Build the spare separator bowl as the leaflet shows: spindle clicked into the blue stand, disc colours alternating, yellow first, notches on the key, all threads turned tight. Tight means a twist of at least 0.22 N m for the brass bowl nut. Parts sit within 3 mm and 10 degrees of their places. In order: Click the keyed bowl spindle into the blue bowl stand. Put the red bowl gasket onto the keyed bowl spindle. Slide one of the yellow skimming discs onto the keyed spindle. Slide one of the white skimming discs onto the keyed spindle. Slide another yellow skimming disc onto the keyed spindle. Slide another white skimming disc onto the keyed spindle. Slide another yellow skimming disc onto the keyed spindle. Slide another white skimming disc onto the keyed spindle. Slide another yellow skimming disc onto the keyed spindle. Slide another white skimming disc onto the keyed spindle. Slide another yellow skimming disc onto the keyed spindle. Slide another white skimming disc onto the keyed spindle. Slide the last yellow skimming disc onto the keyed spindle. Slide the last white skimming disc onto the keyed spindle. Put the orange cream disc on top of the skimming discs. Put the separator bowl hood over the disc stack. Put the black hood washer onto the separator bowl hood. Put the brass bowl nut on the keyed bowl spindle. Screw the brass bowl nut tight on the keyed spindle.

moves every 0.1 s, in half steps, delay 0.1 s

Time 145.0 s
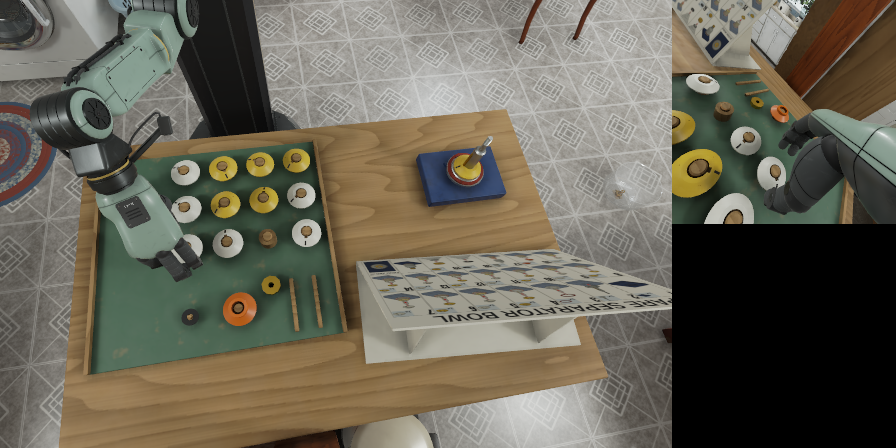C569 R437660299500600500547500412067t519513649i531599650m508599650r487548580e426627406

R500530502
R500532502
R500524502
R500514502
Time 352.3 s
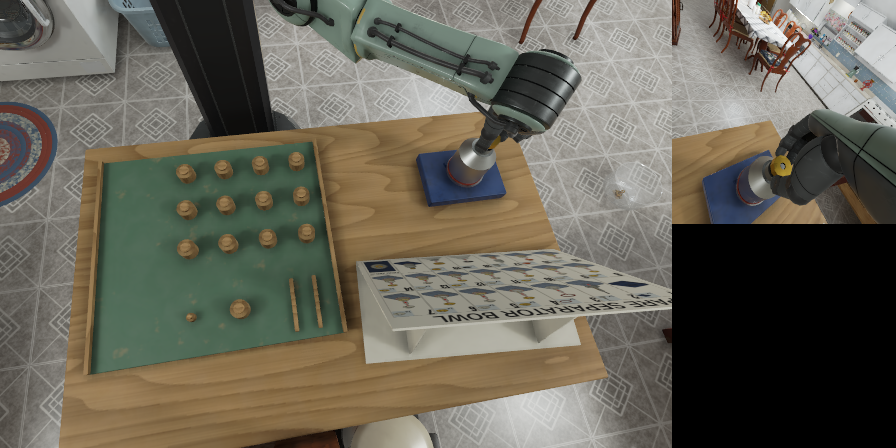C569 R578635344500600500575500566027t518532648i531579649m508578649r487549571e492587374

R500498502500564498500
R500498502498568498500
R502500502498574500500m500494498r500502499
R502500502500576500500
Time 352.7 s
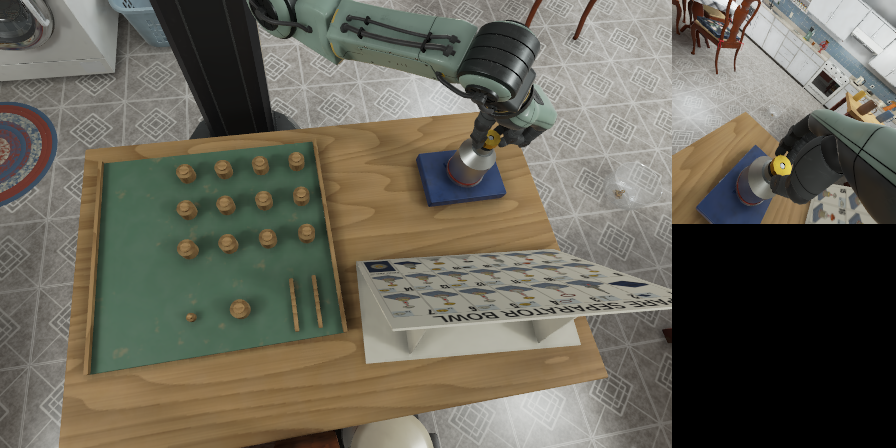C569 R578635344500600500595500531027t519533649i531579650m508578650r487550569e484601383

R502500502500574500500
R502500502498574502500
R502500502498574502500
R502500502498574500500
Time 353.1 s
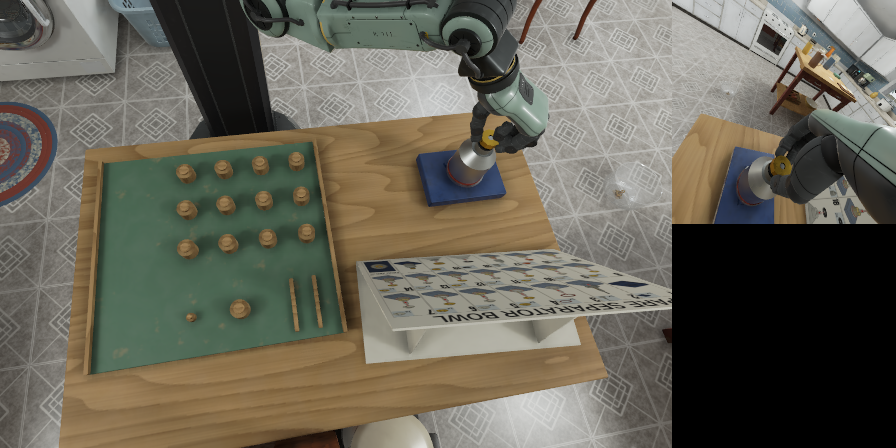C569 R578635344500600501595500468027t518533649i531579650m508578650r487552568e480608393

R502498502498572500500
R502500502500572502500
R504500503500574502500
R504498503500574502500
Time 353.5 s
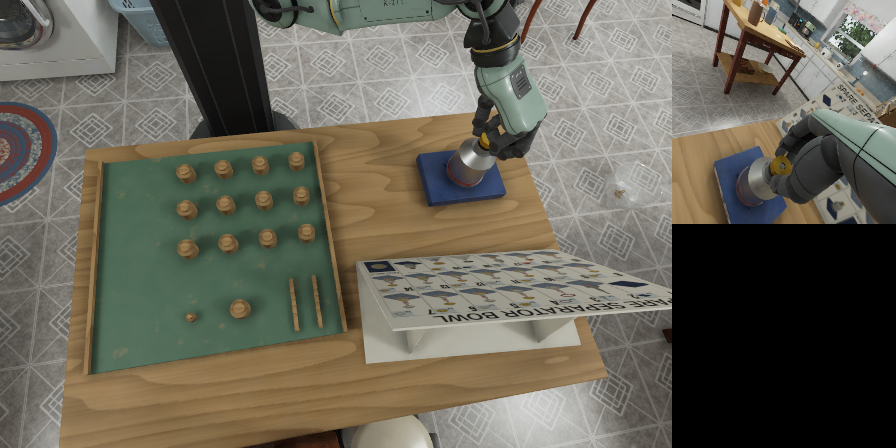C569 R578635344501600501563500423027t518533649i531579650m508578650r487552568e483609400

R504498501499576504500
R504500501499578504500
R504498503498578502500
R502498500498572502500
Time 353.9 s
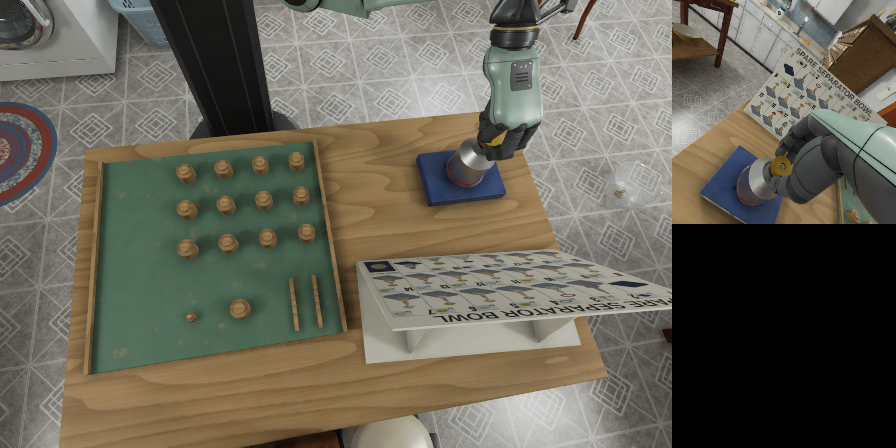C569 R578635344501600501510501401027t518533649i531579650m508578650r487552568e493603403

R502498500500568502500
R502498500502560502500
R504498501501546504500
R504498501500536502500
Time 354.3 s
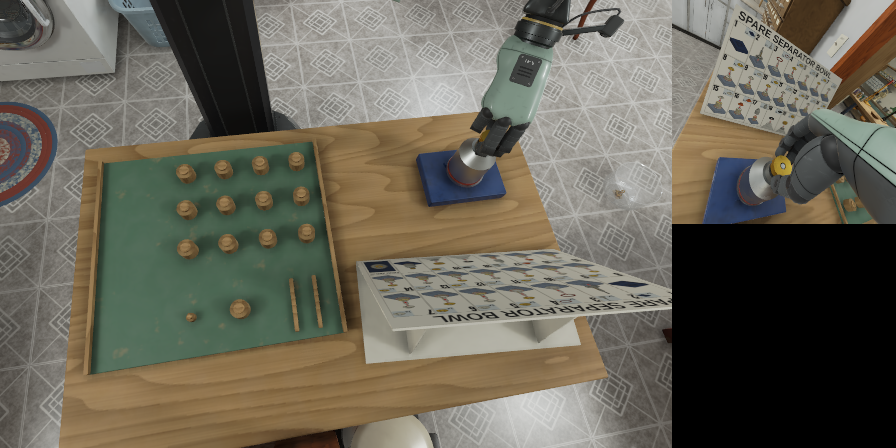C569 R578635344501600500460500409027t518533649i531579650m508578650r487552568e505590401

R502498500500534502500
R502498500502532502500
R502498500502532500500t505514496
R502498500502526500500
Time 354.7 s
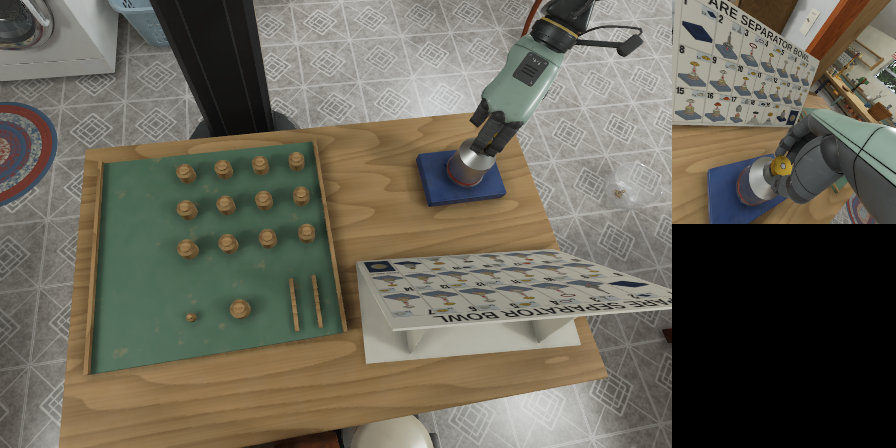C569 R578635344500600500437500423027t517533649i531579650m508579650r487552568e513578399

hold
hold
R502498500500500500500
hold
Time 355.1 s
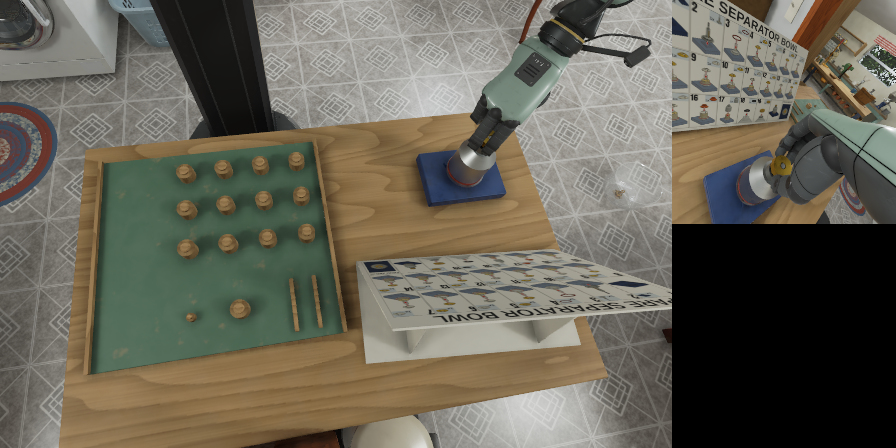C569 R578635345500600500428500431027t518533648i531579650m508579650r487552568e516570397

hold
Rt502507499i499496499m500497499
R502498500502496500500t500499500i500499500m500499500
R502498500502486500500i500501500m500501500
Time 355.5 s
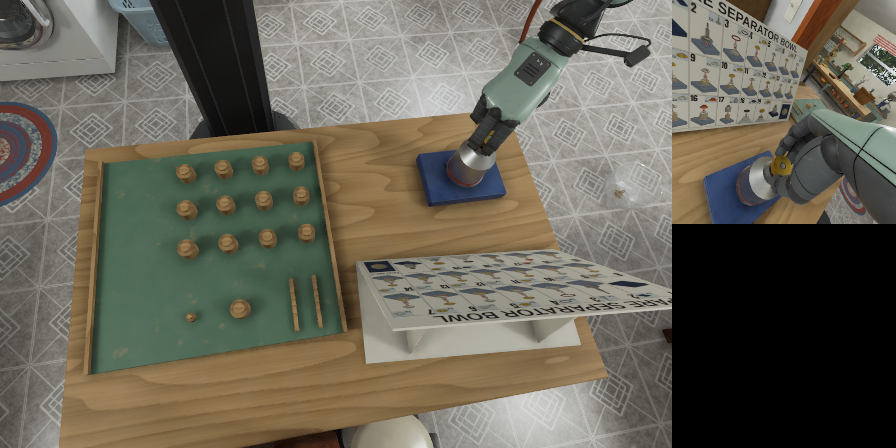C569 R578635345500600499428500431027t518533648i531580650m508579650r487552568e516571397

R502500500500476500500
R502500500500464502500t500499500i500501500m500501500
R500502500500456502500i500501500m500501500
R498500500500454500500t500495500i500505500m500504500r500500501
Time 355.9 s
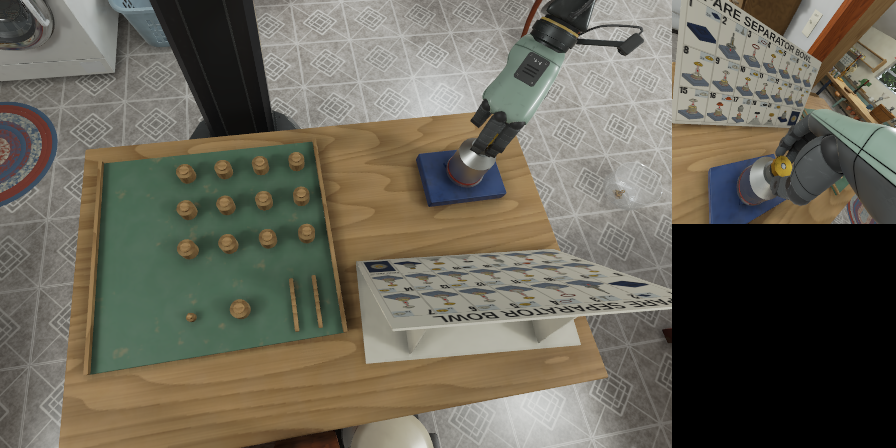C569 R578634344500600500444500417031t518531648i531581650m508582650r487552568e511580399

R498502502500454500500t501494500i500506500m500506499r500498505
R498502502500444500500r500497508
R498502500500432500500t501498500m500502500r500497508
R498500500500428500500r500499506
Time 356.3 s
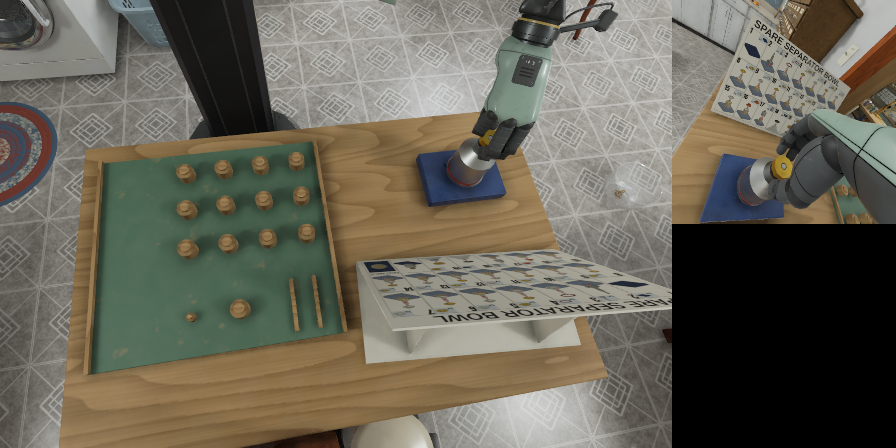C569 R578635345500600500482500402042t519526648i531587650m508587649r487549574e502594402

R498500500500426500500r500500504
R498502500500424500500
R500502500500424498500r500500502
R498500498502426498500
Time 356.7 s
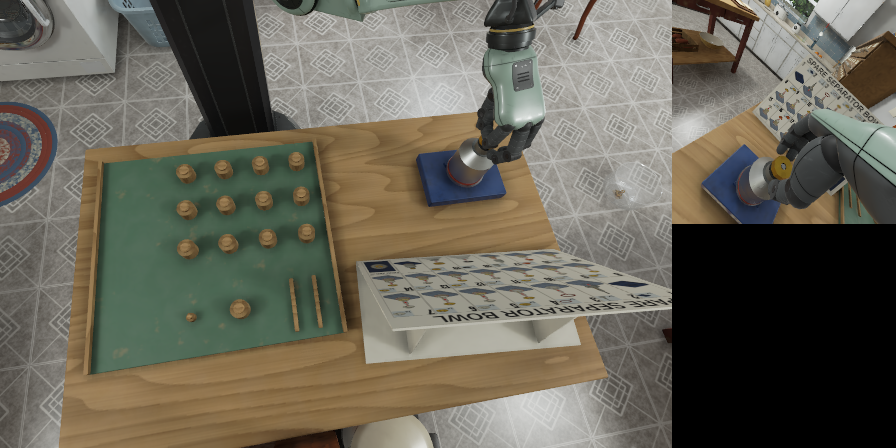C569 R578635345499600500531500405042t519526648i531587650m508587650r487549579e489606403

R498500498502426500500
R498502500502428498500
R500502500502430498500
R500502498502428498500
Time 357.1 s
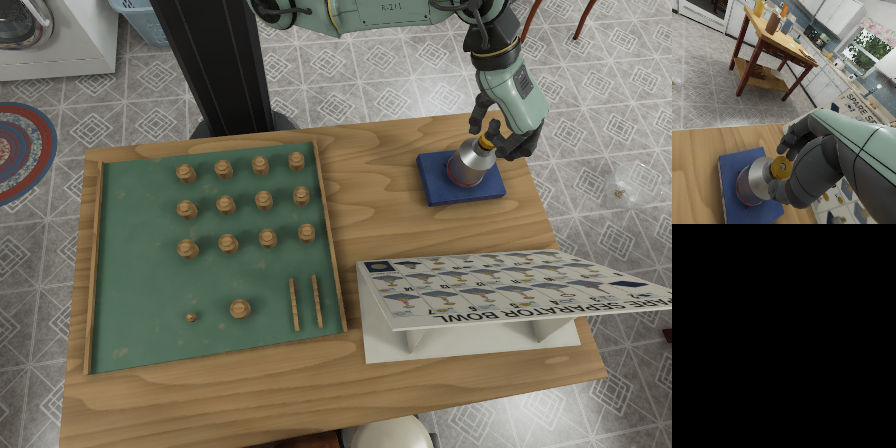C569 R578635345500600499581500442042t519526648i531587650m508587650r487549580e482610398

R500500498502426500500
R500500498502428500500
R500500500502428498500
R500500498504426499500
